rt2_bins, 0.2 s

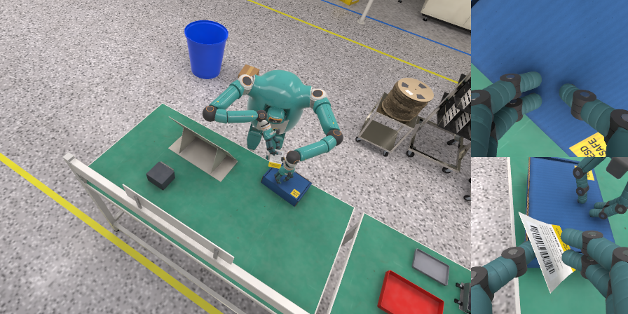R 406 41 160, 52 59 -62, 85 -47 26, 21, tips 0 -19 146, 12 19 147, -12 19 147. L 558 104 93, 0 -1 -100, -36 93 -1, 16, tips 0 18 145, 12 -16 147, -12 -15 146. Base. Camera 1456 -155 1464, -59 -2 -81, -18 98 10

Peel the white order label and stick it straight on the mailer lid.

0 129 127 128 128 128 128 212 128 128 128 128 128 128 128 128 128 128 128 128 128 128 128 213 128 128 128 128 128 128 128 127 128 128 128 128
